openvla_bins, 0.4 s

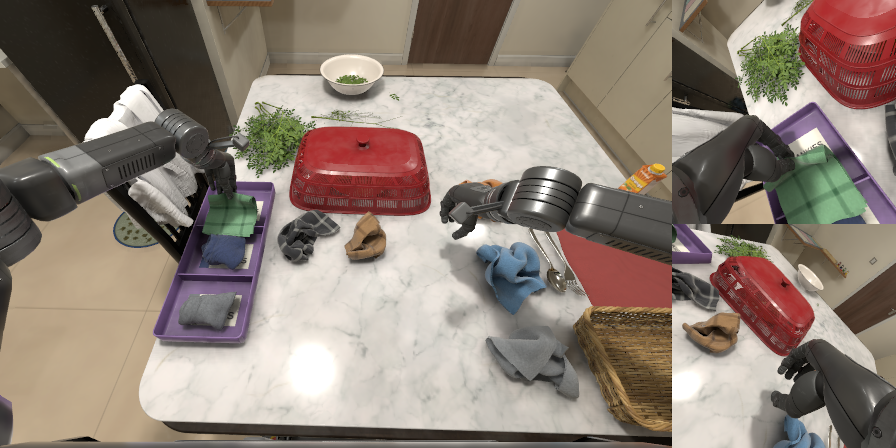R 242 4 613, 0 60 80, -21 -78 58, 26, tips 15 27 124, 21 68 125, 4 68 125, -13 68 122, -28 70 110. L -269 -82 753, 1 78 63, 0 63 -78, 0, tips 16 -38 125, 22 -51 126, 8 -49 127, -12 -47 122, -27 -49 109. Base. Head 0 52. Camera 640, 0 -60 -80

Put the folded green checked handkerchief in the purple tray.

128 128 128 128 128 128 69 128 128 128 128 128 128 128 128 128 128 128 128 128 128 128 129 119 149 117 126 129 0 128 128 128 128 128 128 128 128 128 128 128 128 128 128 128 128 128 128 128 128
